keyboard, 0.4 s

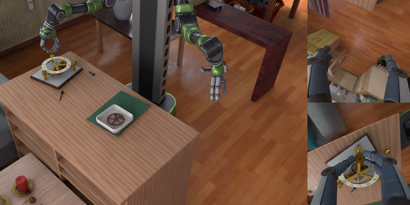R -557 1162 1729, 1 100 0, 85 -1 53, 16, tips 0 -16 145, 12 17 146, -12 18 146. L 348 1016 1205, 15 88 -45, 49 33 81, 126, tips 0 75 145, 12 -74 147, -12 -74 147. Base. Camera 2073, 3 67 74, 100 -4 0

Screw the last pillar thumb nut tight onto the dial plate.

R> a2 f4 w2 x15
